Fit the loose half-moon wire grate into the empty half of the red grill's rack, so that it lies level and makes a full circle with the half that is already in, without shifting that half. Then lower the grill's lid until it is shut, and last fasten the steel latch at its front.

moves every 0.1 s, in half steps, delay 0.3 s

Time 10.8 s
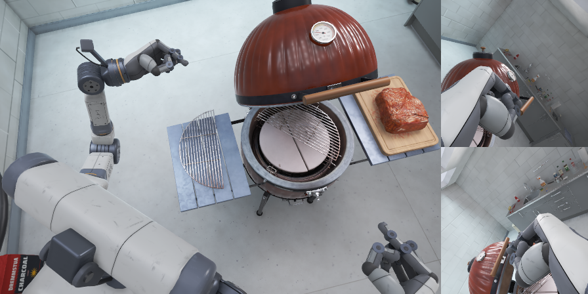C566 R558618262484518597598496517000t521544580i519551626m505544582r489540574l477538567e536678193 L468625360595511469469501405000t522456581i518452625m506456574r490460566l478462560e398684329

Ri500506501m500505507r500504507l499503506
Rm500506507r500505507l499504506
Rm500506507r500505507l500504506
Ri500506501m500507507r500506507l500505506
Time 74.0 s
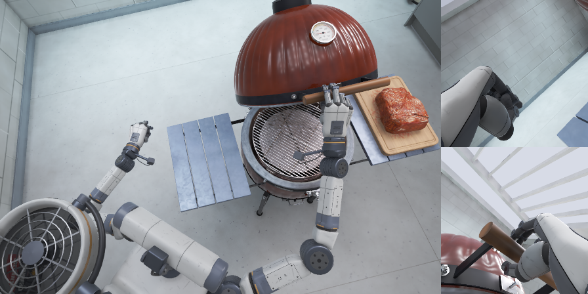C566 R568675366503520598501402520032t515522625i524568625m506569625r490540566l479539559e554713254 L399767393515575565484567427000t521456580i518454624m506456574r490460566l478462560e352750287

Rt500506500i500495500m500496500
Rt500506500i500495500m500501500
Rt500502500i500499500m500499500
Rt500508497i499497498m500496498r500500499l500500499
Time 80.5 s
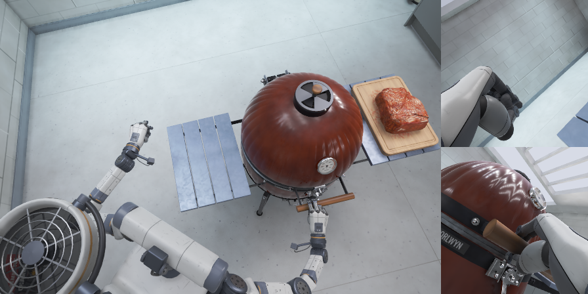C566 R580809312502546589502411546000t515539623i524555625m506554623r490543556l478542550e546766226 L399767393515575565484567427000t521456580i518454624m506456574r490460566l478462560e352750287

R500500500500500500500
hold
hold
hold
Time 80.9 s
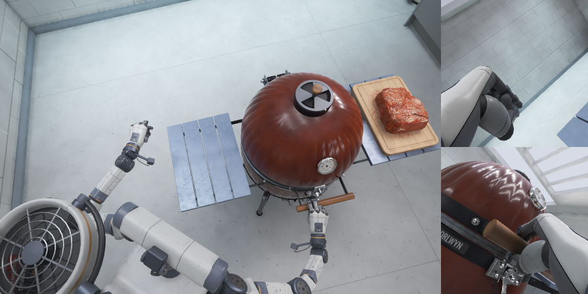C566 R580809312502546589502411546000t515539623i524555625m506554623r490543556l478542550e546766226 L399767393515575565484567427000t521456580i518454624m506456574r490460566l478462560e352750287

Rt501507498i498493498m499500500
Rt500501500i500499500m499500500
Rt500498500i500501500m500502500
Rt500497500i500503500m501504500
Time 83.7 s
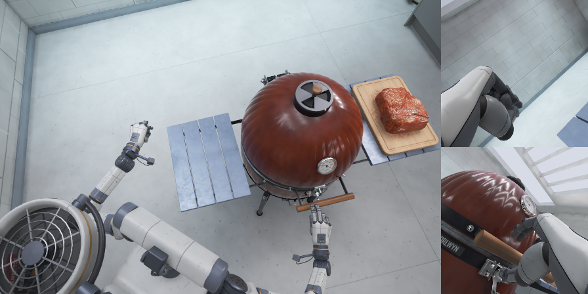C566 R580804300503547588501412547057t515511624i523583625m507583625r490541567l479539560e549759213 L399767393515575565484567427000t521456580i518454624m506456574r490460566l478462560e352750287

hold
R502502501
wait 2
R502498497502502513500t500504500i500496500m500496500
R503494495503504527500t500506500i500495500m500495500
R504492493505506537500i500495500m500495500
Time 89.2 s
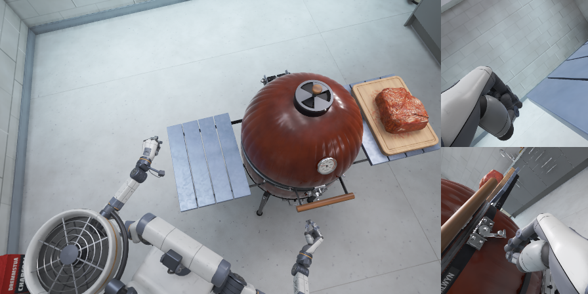C566 R582833293482507598598500518000t515541624i524550625m507550625r490541560l479540555e550785200 L399807393515575565484567427000t521456580i518454624m506456574r490460566l478462560e352790287

R527500563
R521500564498502499500
R515500563
R506500556
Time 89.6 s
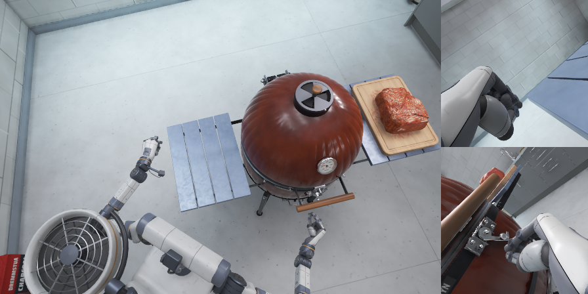C566 R587834303482506598598500518000t515541624i524550625m507550625r490541560l479540555e550791205 L399807393515575565484567427000t521456580i518454624m506456574r490460566l478462560e352790287

R498500545
R497500526
hold
hold
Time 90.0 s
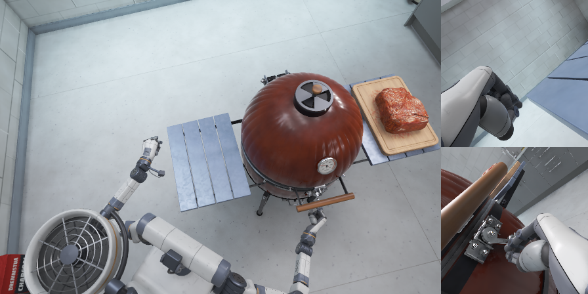C566 R589834316483507598598500517000t515541624i524550625m507550625r490541560l479540555e549798214 L399807393515575565484567427000t521456580i518454624m506456574r490460566l478462560e352790287

hold
R508498502
R519498503
R527500506502498501500
R528502507
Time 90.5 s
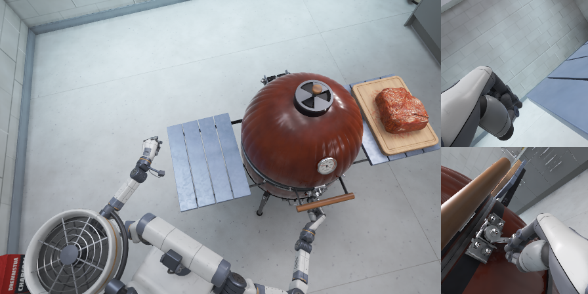C566 R589834318483507598599500517000t515541624i524550625m507549625r490541560l479540555e549799216 L399807393515575565484567427000t521456580i518454624m506456574r490460566l478462560e352790287

R530498508
R535494508503500499500
R536488509504498500500
R532482509
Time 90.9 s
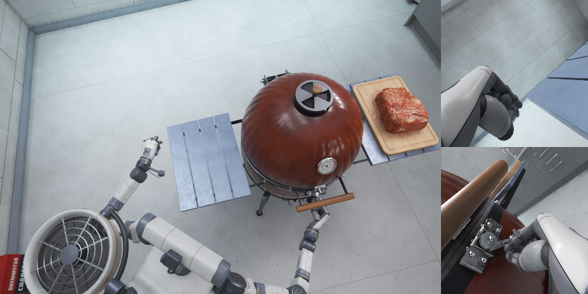C566 R594833319482506598598500518000t515541624i523549625m507549625r490541560l479540555e550799219 L399807393515575565484567427000t521456580i518454624m506456574r490460566l478462560e352790287

R528476507506498501500
R524472506512498502500
R519470506518498505500
R514470503522498505500
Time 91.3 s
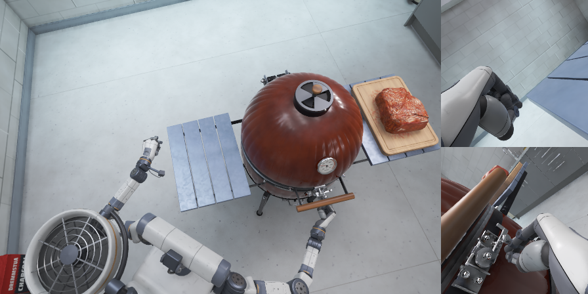C566 R601831321481504598598500519000t515540624i523549625m507549625r490541560l479540555e551798225 L399807393515575565484567427000t521456580i518454624m506456574r490460566l478462560e352790287

R512468502520500504500
R508466502519500503500i500496499m499497499
R500466500517498503500t501508498i499496499m499497498
R491468500514498503500t502518493i497492496m499493495
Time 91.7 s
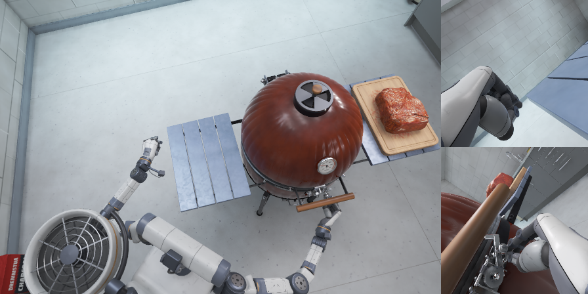C566 R605824322479491597598500521000t515541624i523550625m507549625r490541560l479540555e552797230 L399807393515575565484567427000t521456580i518454624m506456574r490460566l478462560e352790287

R483472497510498503500t504528487i496487494m499488492r500501499l500501499
R478480495t504528486i496487493m499487492r500501498l500501498
R474490493502500501500r499501497
R473496494t503521488i494491495l500501498
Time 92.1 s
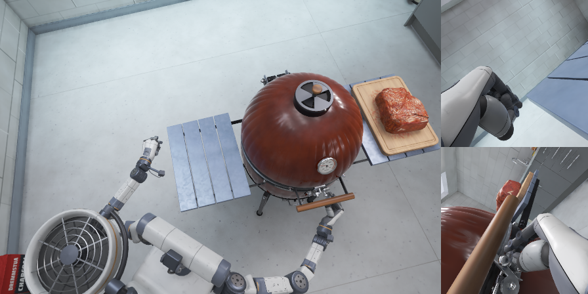C566 R605817322479479595598500522000t515543624i523549625m506549625r490541560l479540555e552797231 L399807393515575565484567427000t521456580i518454624m506456574r490460566l478462560e352790287

R475500495t502515491i495492496m500491494r500501497l500501498
R479498497t502511494i495489496m500491496
R478498499t503513493i495485494m500488494r500501498l500501498
R477498501501498498500t502512493l500500499
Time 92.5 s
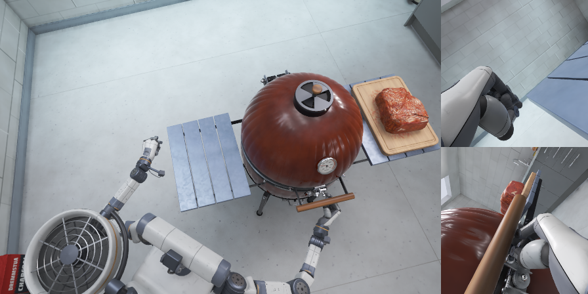C566 R601814321479476595598501522000t516554619i525547624m505545622r490542558l479541553e552796224 L399807393515575565484567427000t521456580i518454624m506456574r490460566l478462560e352790287

R478498502m500486492
R482500504m499485491
Ri495482492
hold
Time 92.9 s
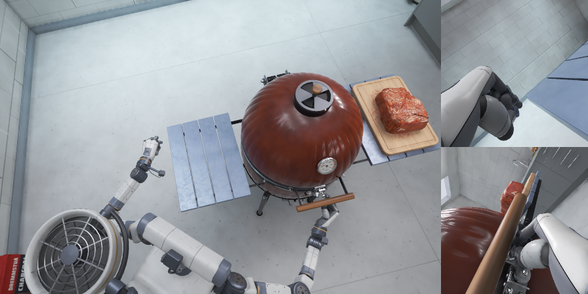C566 R599813320480476595598500521000t515557618i524550626m505548625r490543555l478542550e552796222 L399807393515575565484567427000t521456580i518454624m506456574r490460566l478462560e352790287

R486498504i495483492m499485491r500500501l500500501
R503500504t501500499i497492496m499495495r500499502
R520506497t500479505i501508500m501515501r500499503l501497504
R525516468t500468506i501521501m501528503r500498508l501498505
R521524438t500468507i501522501m501525502r500498505l501498507
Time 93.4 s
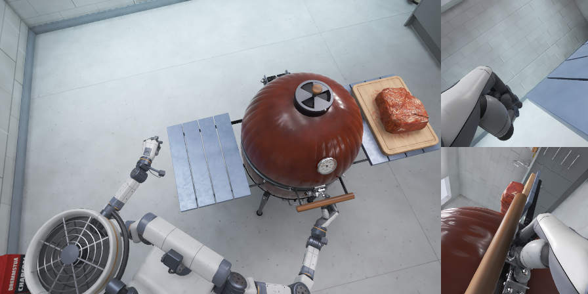C566 R599813320480477595598500521000t516557618i524550626m506549625r490543555l478542550e552796222 L399807393515575565484567427000t521456580i518454624m506456574r490460566l478462560e352790287

R505522425i501519502m501518502r500499503
R493518421t499484501i499510499m501506499r500500502l500500503e500480450
R487512420i499506500r500500502e501474448
R485510423t500495500m500502500r500500502
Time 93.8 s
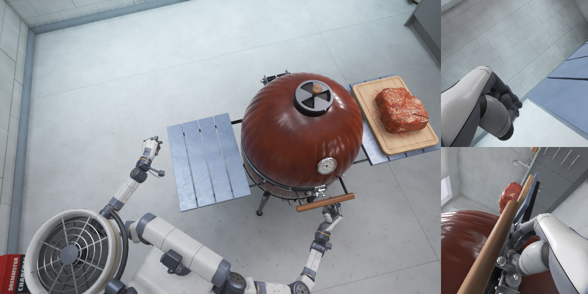C566 R603816313478476595597500522018t516534623i525565626m506569626r490541562l479539556e552796221 L399807393515575565484567427000t521456580i518454624m506456574r490460566l478462560e352790287

R487508438r500500502
R488506455
R493504476
hold
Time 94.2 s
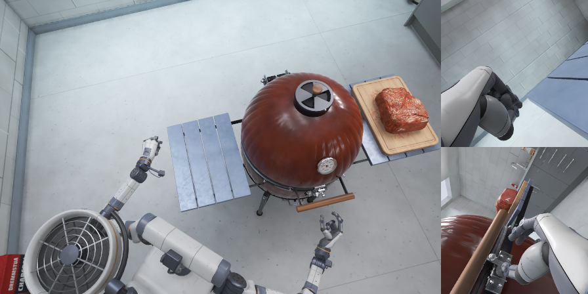C566 R601819296479477595598500522041t515519624i524575625m507575625r490541565l478539559e552791210 L399807393515575565484567427000t521456580i518454624m506456574r490460566l478462560e352790287

hold
hold
hold
hold
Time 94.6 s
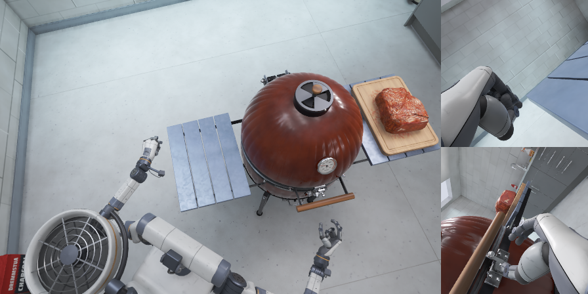C566 R599820290478476595598500522042t515519624i524575626m506575625r490541566l478539559e551789207 L399807393515575565484567427000t521456580i518454624m506456574r490460566l478462560e352790287

hold
hold
hold
hold
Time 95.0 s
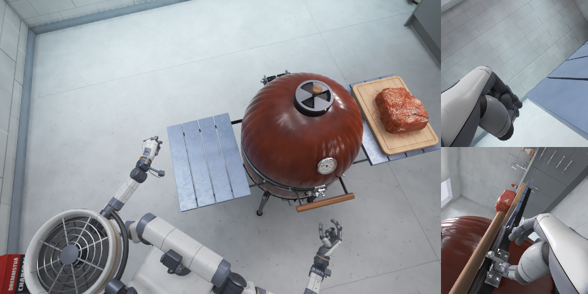C566 R599820290478476595597500522042t515519624i524575626m506575625r490541566l478539559e551789207 L399807393515575565484567427000t521456580i518454624m506456574r490460566l478462560e352790287

hold
hold
hold
hold
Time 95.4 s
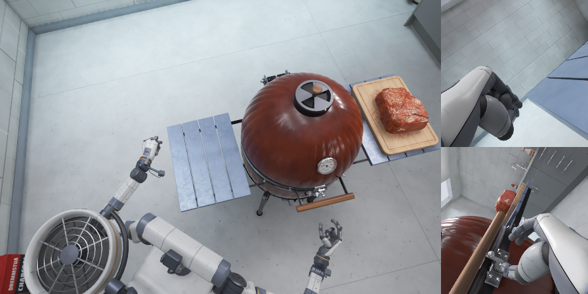C566 R599820290478476595597500522042t515519624i524575626m506575625r490541566l478539559e551789207 L399807393515575565484567427000t521456580i518454624m506456574r490460566l478462560e352790287

done
